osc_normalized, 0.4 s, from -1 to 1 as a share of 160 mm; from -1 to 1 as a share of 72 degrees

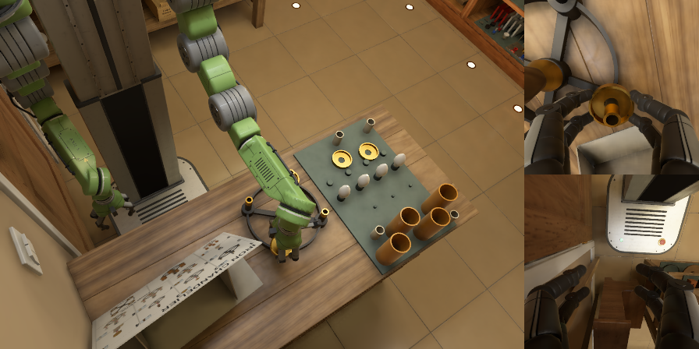R 172 -185 702, 0 0 -100, -8 100 0, 70, tips 18 -43 147, 18 43 147, -18 43 147, -18 -43 147. L 592 183 918, 0 0 -100, 94 -34 0, 49, tips 19 32 146, 18 -33 146, -18 -32 146, -18 32 146. Base. Camera 834 -142 2029, -37 31 -88, 53 85 8

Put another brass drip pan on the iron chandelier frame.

[0.000, 0.000, 0.000, 0.000, 0.000, 0.000, -0.11, 0.000, 0.000, 0.000, 0.000, 0.000, 0.000, 0.000, 0.000, 0.000, 0.000, 0.000, 0.000, 0.002, 0.004, -0.103, 0.000, 0.000, 0.000, 0.44, 0.004, 0.158, 0.059, 0.000, -0.221, 0.096, 0.000, -0.220, 0.096, 0.000, 0.220, 0.098, 0.000, 0.000, 0.000]
